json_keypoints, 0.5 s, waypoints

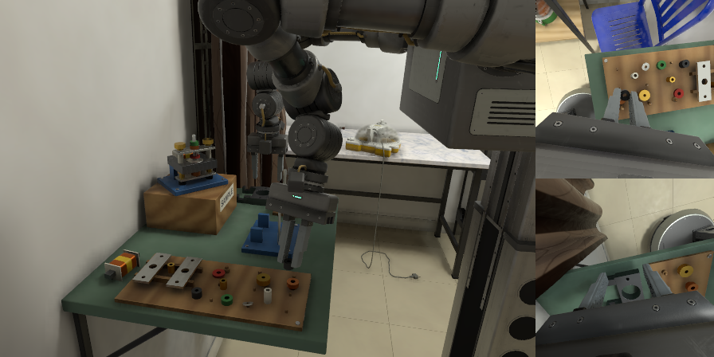R 465 -254 51, 0 0 -100, -99 10 0, 62. L 378 231 78, 16 32 -93, 90 -44 0, 16. Base. Camera 365 804 435, 9 -93 -35, -99 -10 2
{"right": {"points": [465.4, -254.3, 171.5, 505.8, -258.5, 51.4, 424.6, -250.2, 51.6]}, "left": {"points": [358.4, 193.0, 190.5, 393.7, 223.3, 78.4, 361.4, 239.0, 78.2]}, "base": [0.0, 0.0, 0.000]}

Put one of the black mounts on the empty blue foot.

{"right": {"points": [465.4, -255.0, 171.2, 505.8, -259.1, 51.1, 424.6, -250.8, 51.3]}, "left": {"points": [380.5, 13.3, 255.6, 418.3, 37.1, 143.2, 395.0, 55.4, 143.1]}}
